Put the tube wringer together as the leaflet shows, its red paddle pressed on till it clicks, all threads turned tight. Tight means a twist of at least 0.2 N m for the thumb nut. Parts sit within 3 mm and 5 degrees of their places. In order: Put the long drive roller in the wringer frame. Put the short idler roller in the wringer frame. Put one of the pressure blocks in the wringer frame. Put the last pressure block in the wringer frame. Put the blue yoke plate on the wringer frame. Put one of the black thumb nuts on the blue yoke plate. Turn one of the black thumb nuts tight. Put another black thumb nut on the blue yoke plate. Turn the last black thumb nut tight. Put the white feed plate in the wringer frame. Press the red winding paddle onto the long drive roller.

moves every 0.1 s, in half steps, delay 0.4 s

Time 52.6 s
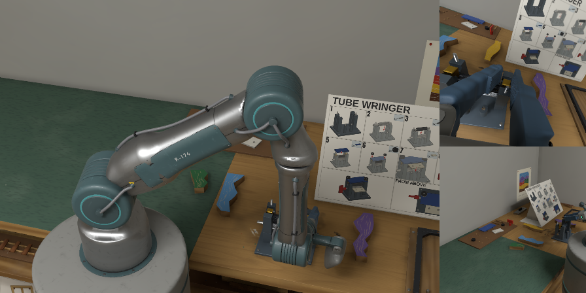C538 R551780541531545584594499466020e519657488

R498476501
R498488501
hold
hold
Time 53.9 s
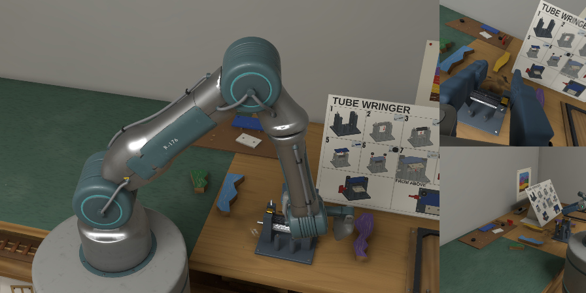C538 R548765548510549586599499489060e509645492

R464462569482412487500
R467468567485412487500
R469474568487412485500
R473480569491414481500
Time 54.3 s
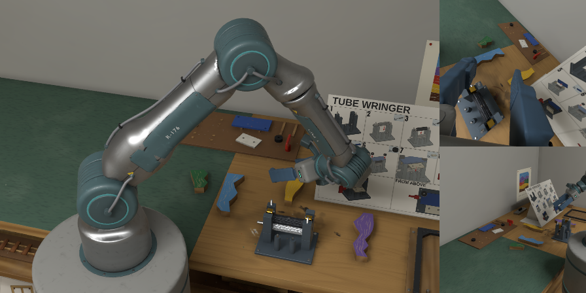C538 R541757564462562569587498550065e507643507

R474488569496414479500
R476494569498414480500
R478496570501414480500
R479498572504412480500
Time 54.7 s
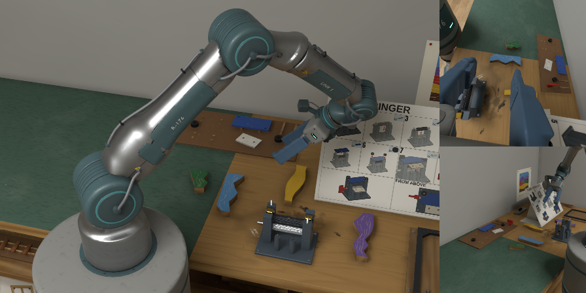C538 R536751578437573527539499592065e506647526

R481500574509412481500
R482500576512414483500
R484500575513414484500
R483502578517414485500
